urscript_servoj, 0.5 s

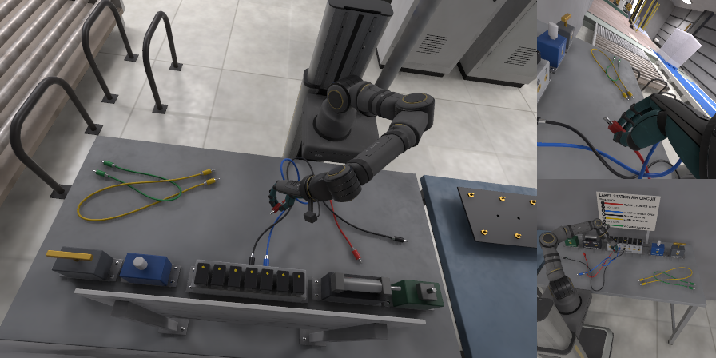R joints -40 59 -84 89 23 71 92, 469 -200 149, 16 -12 -98, -59 -81 0, 9, tips 13 28 105, 19 50 105, 5 50 106. Torso joints 538. Base. Camera 804 -277 825, -52 6 -85, -7 99 11
servoj([-0.7002, 1.0379, -1.4682, 1.5584, 0.3947, 1.2361, 1.6021])
rq_move(226)
set_thumb([0.013, 0.028, 0.105])
set_index([0.019, 0.050, 0.105])
set_middle([0.005, 0.050, 0.106])
set_torso([0.538])
set_base([0.000, 0.000, 0.0000])

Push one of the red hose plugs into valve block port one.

servoj([-0.7969, 0.9967, -1.3733, 1.6417, 0.3902, 1.0072, 1.4033])
rq_move(255)
set_thumb([0.015, 0.049, 0.097])
set_index([0.018, 0.041, 0.102])
set_middle([0.004, 0.040, 0.101])
